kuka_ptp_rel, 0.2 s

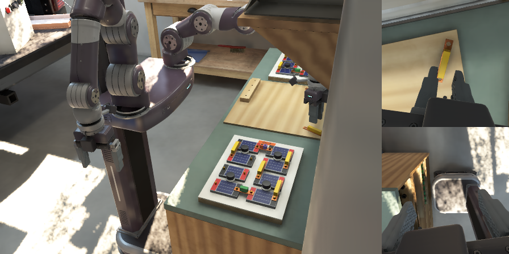R joints 80 -8 31 127 1 31 -1, 102 -422 158, 0 1 -100, -99 -17 0, 94. L joints -6 59 13 50 0 55 -17, 620 133 75, 7 -1 -100, -38 -93 -2, 24. Torso joints 726. Base. Camera 681 -1011 782, -37 75 -56, 91 40 -7

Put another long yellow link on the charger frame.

L: PTP_REL {A1 0.22, A2 0.94, A3 -0.22, A4 -0.78, A5 0.02, A6 0.04, A7 -2.07}
